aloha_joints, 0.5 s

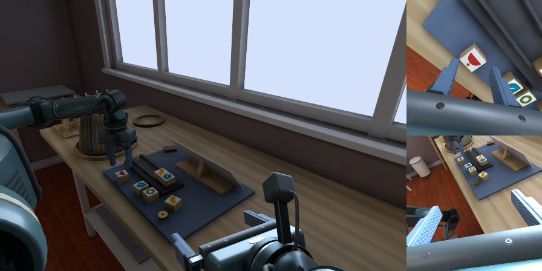R joints -13 58 43 119 -52 86 -46, 332 -307 223, 27 88 -40, 95 -31 -2, 110. L joints 72 50 -67 113 -97 103 92, 416 212 80, -1 0 -100, 53 -84 -1, 49. Torso joints 291. Base. Camera 128 -500 502, 62 67 -41, 74 -68 0
[1.254, 0.879, -1.175, 1.979, -1.689, 1.792, 1.613, 0.44, -0.231, 1.012, 0.748, 2.076, -0.906, 1.505, -0.805, 1.00, 0.291, 0.000, 0.000, 0.000]

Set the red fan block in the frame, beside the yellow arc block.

[1.235, 0.871, -1.155, 1.979, -1.701, 1.806, 2.451, 0.45, -0.233, 1.009, 0.747, 2.076, -0.907, 1.506, -0.807, 1.00, 0.291, 0.000, 0.000, 0.000]
